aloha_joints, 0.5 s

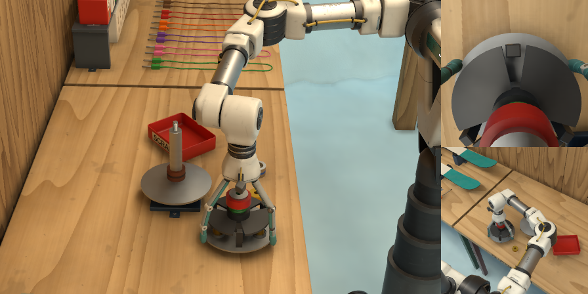R joints 91 5 -99 74 -88 80 -73, 510 140 26, 0 0 -100, 79 -61 -1, 162, tips 0 -86 200, 76 45 200, -76 45 200. Torso joints 360. Camera 689 1416 1082, -9 -83 -55, -100 9 2
[1.585, 0.080, -1.735, 1.297, -1.544, 1.404, -1.272, 0.93, 0.000, -0.086, 0.200, 0.076, 0.045, 0.200, -0.076, 0.045, 0.200, 0.360]

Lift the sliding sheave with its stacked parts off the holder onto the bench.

[1.575, 0.077, -1.741, 1.292, -1.552, 1.394, -1.274, 0.84, 0.000, -0.041, 0.204, 0.018, 0.010, 0.202, -0.018, 0.008, 0.202, 0.360]
